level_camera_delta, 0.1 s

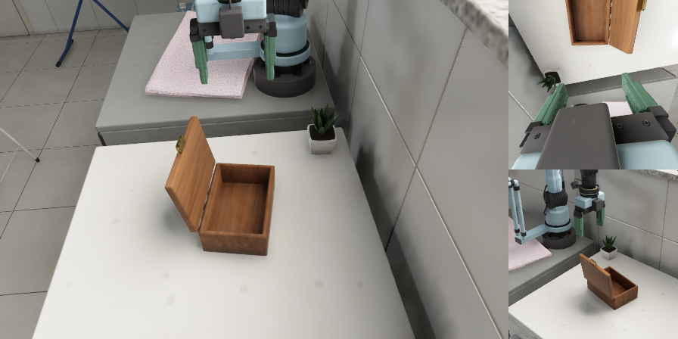R -45 328 535, -1 100 0, -100 -1 -5, 94. Camera 555, -4 72 69, 100 5 0

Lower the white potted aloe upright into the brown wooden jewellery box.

R547516519501502499500
